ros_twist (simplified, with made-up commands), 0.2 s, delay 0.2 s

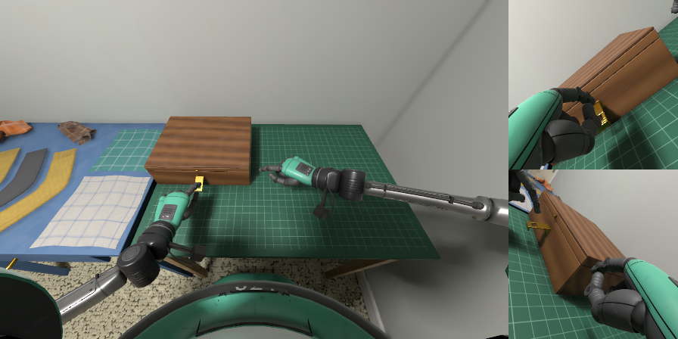R 423 -77 82, 27 36 -89, 54 71 45, 0, tips 33 78 94, 29 110 122, 5 40 64, -10 38 59, -22 38 55. L 348 193 62, 49 -1 -87, -87 6 -49, 0, tips 32 -78 94, 29 -109 121, 5 -40 64, -10 -38 59, -22 -38 55. Base. Head 0 48. Camera 109 0 546, 61 0 -79, 0 -100 0

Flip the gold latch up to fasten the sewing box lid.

right_twist: {linear: {x: 0.000, y: -0.001, z: 0.003}, angular: {x: 0.00, y: 0.00, z: 0.00}}
right_gripper: {position: 0.000}
right_thumb: {thumb_x: 0.000, thumb_y: 0.000, thumb_z: 0.000}
right_index: {index_x: 0.000, index_y: 0.000, index_z: 0.000}
right_middle: {middle_x: 0.000, middle_y: 0.000, middle_z: 0.000}
right_ring: {ring_x: 0.000, ring_y: 0.000, ring_z: 0.000}
right_little: {little_x: 0.000, little_y: 0.000, little_z: 0.000}
left_twist: {linear: {x: 0.000, y: 0.000, z: 0.000}, angular: {x: 0.00, y: 0.00, z: 0.00}}
left_gripper: {position: 0.000}
left_thumb: {thumb_x: 0.000, thumb_y: 0.000, thumb_z: 0.000}
left_index: {index_x: 0.000, index_y: 0.000, index_z: 0.000}
left_middle: {middle_x: 0.000, middle_y: 0.000, middle_z: 0.000}
left_ring: {ring_x: 0.000, ring_y: 0.000, ring_z: 0.000}
left_little: {little_x: 0.000, little_y: 0.000, little_z: 0.000}
cmd_vel: {linear: {x: 0.000, y: 0.000}, angular: {z: 0.00}}
head: {pan: 0.00, tilt: 0.00}
